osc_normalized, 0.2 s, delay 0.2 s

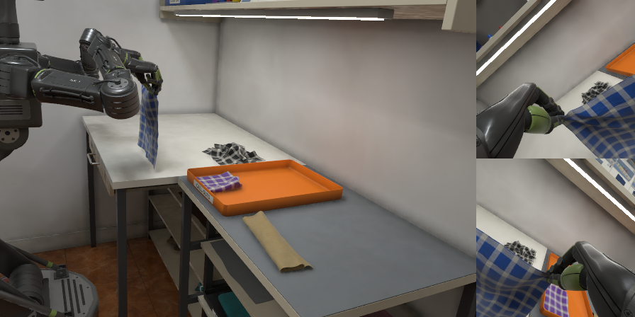R 455 -121 1092, 41 7 -91, 91 -3 41, 0, tips 16 39 126, 23 48 125, 7 47 125, -10 43 56, -22 42 51. L 461 125 1109, 44 -4 -90, -89 8 -44, 0, tips 16 -41 125, 23 -50 126, 7 -46 125, -10 -43 56, -22 -42 51. Base. Camera 93 -1503 1318, 43 85 -30, 90 -43 7

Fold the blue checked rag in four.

[0.004, -0.008, 0.010, -0.012, 0.005, -0.005, 1.00, 0.000, 0.000, 0.000, 0.000, 0.000, 0.000, 0.000, 0.000, 0.000, 0.000, 0.000, 0.000, 0.000, 0.000, 0.000, 0.002, 0.001, -0.010, 0.004, 0.022, 0.017, 1.00, 0.000, 0.000, 0.000, 0.000, 0.000, 0.000, 0.000, 0.000, 0.000, 0.000, 0.000, 0.000, 0.000, 0.000, 0.000, 0.000, 0.000, 0.000]
